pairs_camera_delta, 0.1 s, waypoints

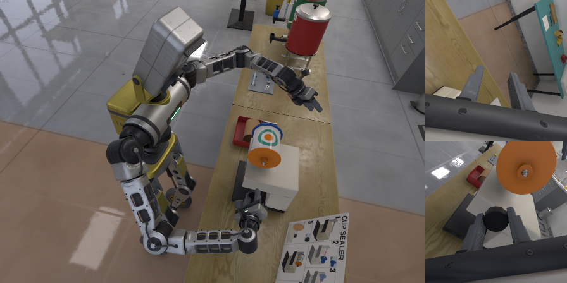R 154 202 962, 22 -52 82, 72 -49 -50, 35. L 434 -140 1067, 72 55 43, 37 22 -90, 40. Base. Camera 1134, 5 -63 -77

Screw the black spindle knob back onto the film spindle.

R: position x=+4 y=-17 z=-5 rotation rx=+5.5 ry=+6.3 rz=-7.3 grip=-35 | L: position x=-1 y=+0 z=+0 rotation rx=-0.4 ry=-0.1 rz=+0.4 | base forward=+0 left=+0 turn_left=+0.0
